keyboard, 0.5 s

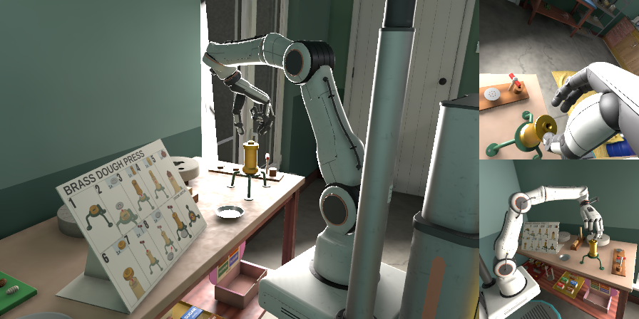R 49 311 1361, 0 100 0, 95 0 32, 53, tips 21 29 177, 34 103 178, 9 103 178, -14 57 93, -30 56 84. Base. Camera 548, 1 30 95, 100 -2 0

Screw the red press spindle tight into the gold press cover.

> d11 r8 w25 q20 x23 thumb 0 5 0 index 0 -7 0 middle 0 -7 0
